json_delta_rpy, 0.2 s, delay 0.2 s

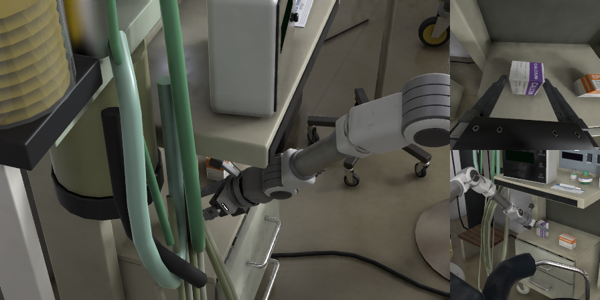R 488 603 52, 56 55 -62, 70 -71 0, 80. Camera -512 873 1058, 73 -25 -64, -35 -94 -2

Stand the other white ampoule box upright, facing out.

{"arm": {"position": {"x": 0.8, "y": 0.6, "z": 0.3}}}
